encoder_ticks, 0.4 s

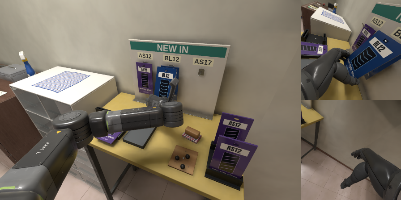R joints 0 78 56 111 86 -105 10, 335 -500 257, 0 0 -100, 100 0 0, 96, tips 15 -12 123, 21 106 124, 4 106 125, -13 107 122, -28 104 102. L joints 79 35 -79 95 9 -99 164, 661 248 119, 88 -1 -47, 0 -100 1, 85, tips 14 1 125, 21 -98 126, 4 -98 126, -13 -99 122, -28 -95 107. Torso joints 234. Base. Head 26 29. Camera 123 38 502, 74 38 -55, 43 -90 -4
2049,2930,2686,3306,3024,851,2167,96,15,-12,123,21,106,124,4,106,125,-13,107,122,-28,104,102,2942,2445,1147,3129,2148,925,3916,85,14,1,125,21,-98,126,4,-98,126,-13,-99,122,-28,-95,107,234,0,0,2048,2340,2375

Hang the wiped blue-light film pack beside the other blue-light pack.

2050,2932,2687,3305,3025,850,2168,96,15,-12,123,21,106,124,4,106,125,-13,107,122,-28,104,102,2902,2424,1183,3082,2084,962,3913,70,15,-26,125,21,-85,128,4,-90,126,-12,-94,123,-28,-95,107,233,0,0,2048,2340,2375
